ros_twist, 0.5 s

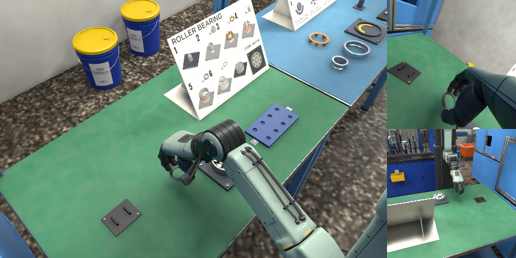R 493 11 96, 0 1 -100, 100 6 0, 46, tips 20 22 149, 31 87 149, 8 88 150, -14 51 68. Camera 108 288 818, 50 -43 -76, -64 -77 1

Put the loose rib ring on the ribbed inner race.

twist: {linear: {x: -0.039, y: -0.216, z: -0.003}, angular: {x: 0.00, y: -0.01, z: -0.04}}
gripper: {position: 0.032}
thumb: {thumb_x: 0.000, thumb_y: 0.000, thumb_z: 0.000}
index: {index_x: 0.000, index_y: 0.000, index_z: 0.000}
middle: {middle_x: 0.000, middle_y: 0.000, middle_z: 0.000}
ring: {ring_x: 0.000, ring_y: 0.000, ring_z: 0.000}
